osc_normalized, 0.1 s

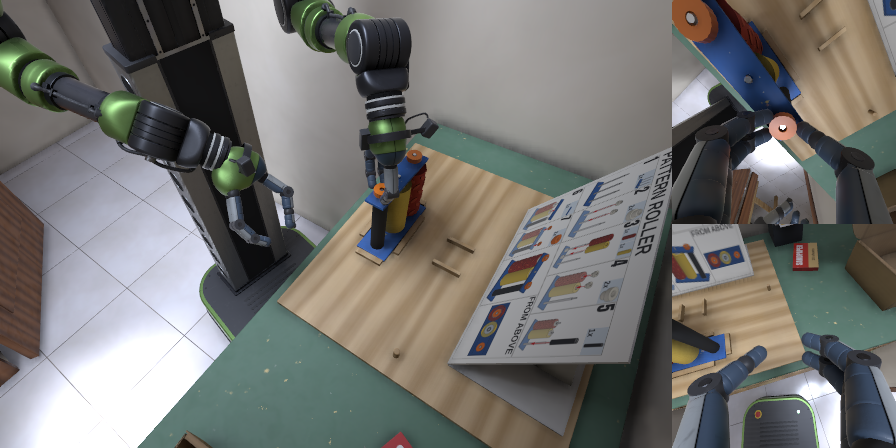R 357 -101 170, 71 0 -70, 0 -100 0, 38, tips 0 -28 146, 12 27 147, -12 27 146. L 428 86 187, 0 -1 -100, 86 -51 0, 25, tips 0 22 145, 12 -20 146, -12 -20 146. Base. Camera 737 -282 687, -48 40 -78, 67 74 -4

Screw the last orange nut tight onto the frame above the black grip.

[0.000, 0.000, 0.000, 0.000, 0.000, 0.000, 0.40, 0.000, 0.000, 0.000, 0.000, 0.000, 0.000, 0.000, 0.000, 0.000, 0.001, 0.003, -0.002, 0.003, -0.002, -0.145, 0.83, 0.000, -0.040, -0.015, 0.000, 0.035, -0.009, 0.000, 0.035, -0.009, 0.000, 0.000, 0.000]
